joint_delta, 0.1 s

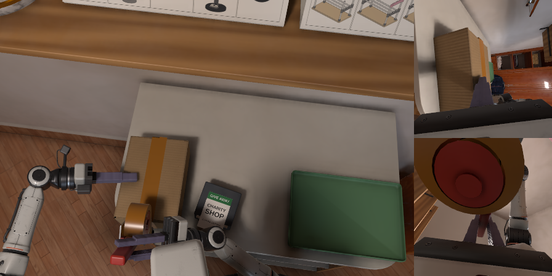R joints 1 8 -43 122 115 -38 64, 257 149 314, -1 85 52, -86 26 -44, 22. L joints 45 46 -48 75 134 -76 2, 488 126 127, -8 -96 -28, -3 -28 96, 0. Torso joints 303. Base. Camera 124 -26 1239, 37 -8 -92, -19 -98 1

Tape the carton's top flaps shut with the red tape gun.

R521499495516486529545478 L500499496500492504502500 B500500500
